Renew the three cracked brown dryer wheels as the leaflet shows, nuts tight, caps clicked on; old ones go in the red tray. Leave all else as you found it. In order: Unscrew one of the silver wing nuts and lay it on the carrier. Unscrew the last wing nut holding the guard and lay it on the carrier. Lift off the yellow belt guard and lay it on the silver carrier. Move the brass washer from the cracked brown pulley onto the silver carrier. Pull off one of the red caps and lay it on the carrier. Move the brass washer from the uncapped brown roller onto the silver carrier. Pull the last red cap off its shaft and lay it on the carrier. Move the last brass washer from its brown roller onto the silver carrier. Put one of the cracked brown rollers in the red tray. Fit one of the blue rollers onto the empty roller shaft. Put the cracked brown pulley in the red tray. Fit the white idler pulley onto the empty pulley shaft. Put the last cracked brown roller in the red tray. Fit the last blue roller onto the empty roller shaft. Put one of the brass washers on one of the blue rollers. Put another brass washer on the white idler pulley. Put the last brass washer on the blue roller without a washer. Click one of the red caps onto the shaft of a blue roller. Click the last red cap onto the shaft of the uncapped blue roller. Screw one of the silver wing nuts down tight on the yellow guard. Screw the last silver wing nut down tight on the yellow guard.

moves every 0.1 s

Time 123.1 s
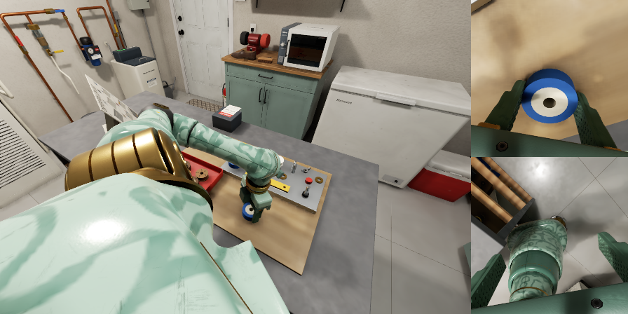C543 R593607228499600500544500410110e603558156 L514642335491599496535500406056e452567355 E564542

L521468505500516500500
L532472507500517500500
L539478508501518500500
L542484509501518500500
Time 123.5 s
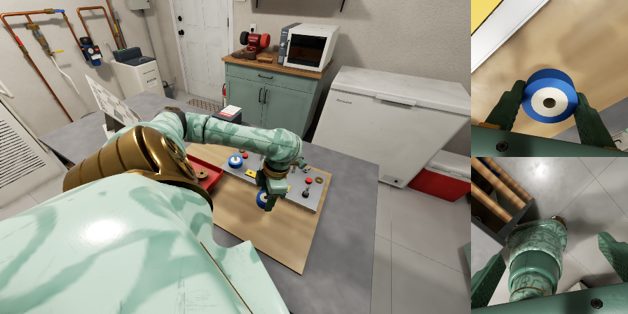C543 R593607228499600500544500410110e603558156 L525629338490600498512499401056e462571357 E564542

L543488510500518500500
L544490510500518500500
L545492510501518499500
L545495509501518499500
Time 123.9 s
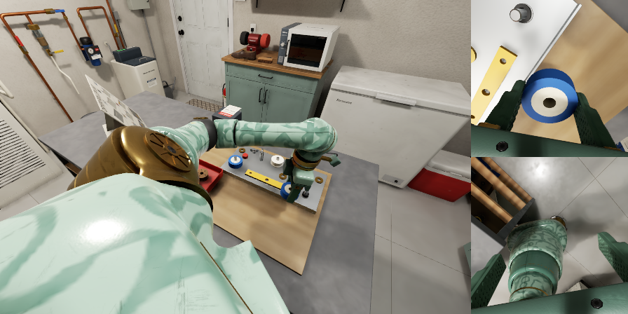C543 R593607228499600500544500410110e603558156 L546624343490599501481499402056e482577355 E564542

L545496509501519499500
L544497510501518499500e541510485
L540498509501516499500e537510483
L533500507501514499500
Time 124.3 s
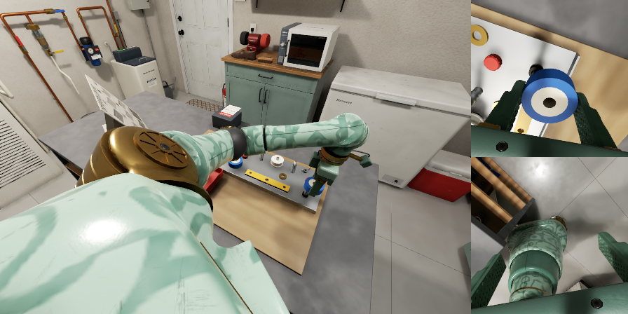C543 R593607228499600500544500410110e603558156 L565622347490599504455499411056e500581349 E564542

L519500504501508499500
hold
hold
hold
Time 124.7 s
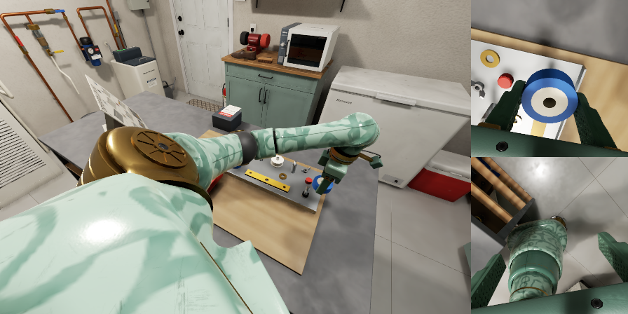C543 R593607228499600500544500410110e603558156 L571622348491599505448500414056e504581346 E564542

L487504508
L476508515
L480509512
L490509505
